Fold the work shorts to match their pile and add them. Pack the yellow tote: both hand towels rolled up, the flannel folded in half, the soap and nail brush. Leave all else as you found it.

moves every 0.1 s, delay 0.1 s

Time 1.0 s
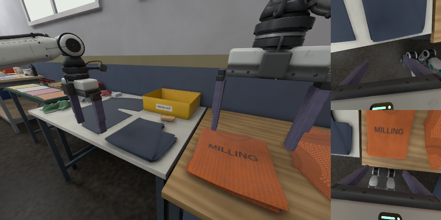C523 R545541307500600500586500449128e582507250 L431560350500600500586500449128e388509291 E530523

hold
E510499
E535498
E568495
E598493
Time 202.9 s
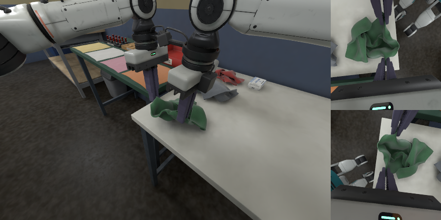C541 R513568316492599507568500573005e586508280 L491568342507600493432500427006e424513305 E509541

hold
hold
hold
hold
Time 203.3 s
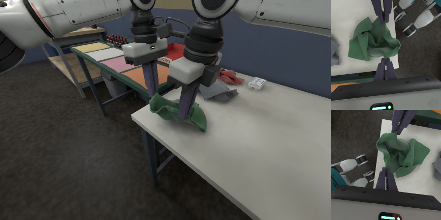C541 R513565316492599507568500573005e586507279 L490565342507600493432500427006e425512305 E509541

hold
L500501500
L501501499
hold
L500500500
hold
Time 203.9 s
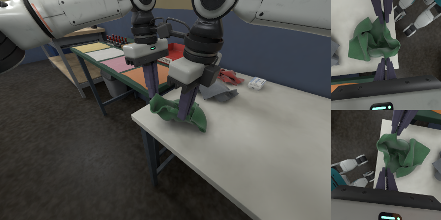C541 R513565316492599507568500573005e586507279 L491565342507600493432500427006e425512305 E509541

hold
R506487503502497498500e500490495 L501488501502498498500
R513475505503495497500 L503475501504496497500
R515470504504495497500 L503469500504495497500e497484493
R515471505505495497500 L503471501504494497500e498484493
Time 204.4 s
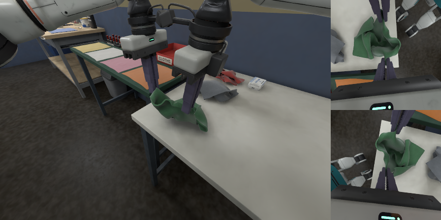C541 R517558317494599510565496576005e587504278 L491558342510599497435505424006e424510304 E509541

R515470505505494496500 L503471502504494497500e499486493
R515471505504494496500 L503471501504495497500e499488493
R515471505504495496500 L503470501504495497500e500487493
R515471505504495496500 L503470502504495497500
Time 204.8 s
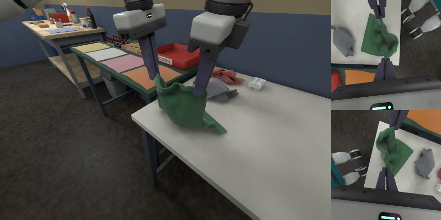C541 R523545319498599516558488580005e588499274 L492545343515599504442512420006e423504301 E509541

R515470505505495497500 L503471501505495496500
R515471505505495497500 L503471501505495496500
R514471504508494495500 L503471500508495496500
R513472504511494494500 L504472498510495495500
